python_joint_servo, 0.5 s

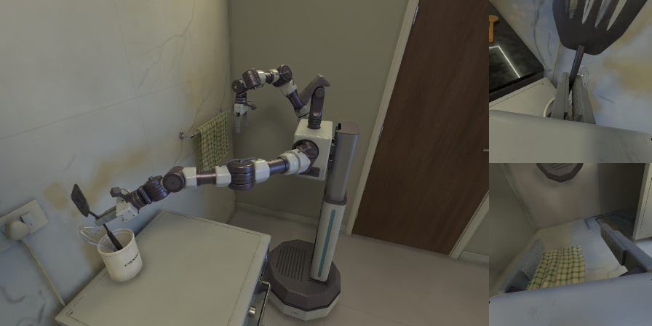R joints 148 -1 -114 80 -80 61 163, 446 3 1237, 0 0 -100, 0 100 0, 104. L joints 110 61 -117 41 -26 -13 -67, 680 791 1145, 70 62 -36, 68 -74 5, 8. Torso joints 700. Camera 15 1168 1683, 30 -83 -48, -94 -33 -1
right.servo_j([2.582, -0.009, -1.991, 1.404, -1.403, 1.059, 2.848])
right.gripper.move(0.104)
left.servo_j([1.914, 1.061, -2.040, 0.723, -0.462, -0.227, -1.168])
left.gripper.move(0.008)
torso.move(0.700)

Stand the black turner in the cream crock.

right.servo_j([2.582, -0.008, -1.989, 1.406, -1.404, 1.058, 2.849])
left.servo_j([1.690, 0.999, -2.003, 0.571, -0.390, -0.124, -1.102])
left.gripper.move(0.000)
